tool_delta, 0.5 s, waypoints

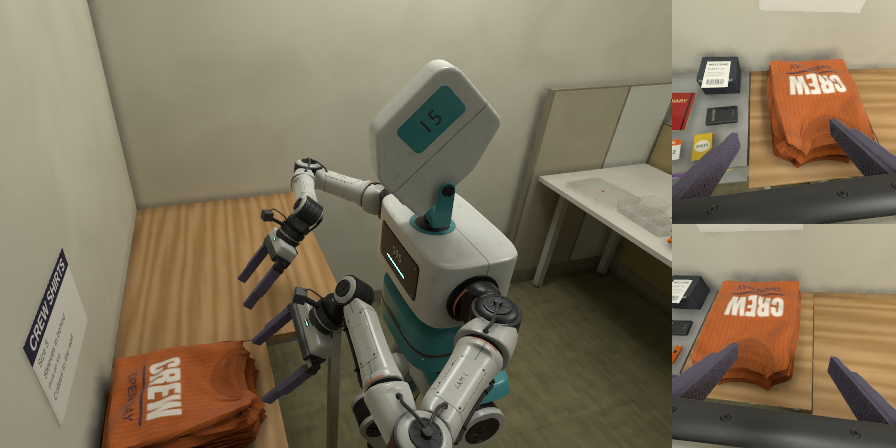R -214 752 904, -60 73 -31, -28 17 94, 128. L -134 752 653, -70 71 -8, -28 -17 94, 128. Base. Camera 1771, 1 52 85, 100 -2 0

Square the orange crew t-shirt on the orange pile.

done
